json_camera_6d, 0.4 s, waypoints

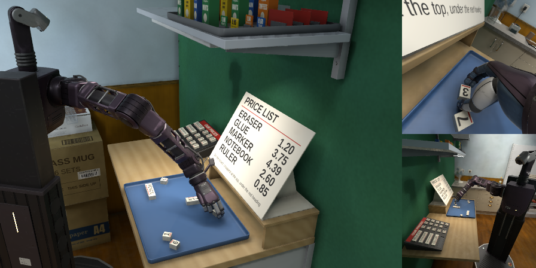R 54 266 1224, 26 83 50, 42 37 -83, 35, tips 12 15 105, 20 62 105, 5 63 105, -8 33 51, -18 34 46. Base. Camera 758, 1 -92 -40
{"arm": {"position": [0.054, 0.266, 1.224], "rotation": [0.868, -0.426, 0.253, 0.423, 0.370, -0.827], "gripper": 0.035, "thumb": [0.012, 0.015, 0.105], "index": [0.020, 0.062, 0.105], "middle": [0.005, 0.063, 0.105], "ring": [-0.008, 0.033, 0.051], "little": [-0.018, 0.034, 0.046]}, "base": [0.000, 0.000, 0.000]}

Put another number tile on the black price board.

{"arm": {"position": [0.044, 0.238, 1.206], "rotation": [0.883, -0.334, 0.329, 0.447, 0.391, -0.804], "gripper": 0.030, "thumb": [0.012, 0.017, 0.105], "index": [0.020, 0.063, 0.105], "middle": [0.006, 0.063, 0.105], "ring": [-0.008, 0.034, 0.056], "little": [-0.017, 0.033, 0.050]}, "base": [0.000, 0.000, 0.000]}
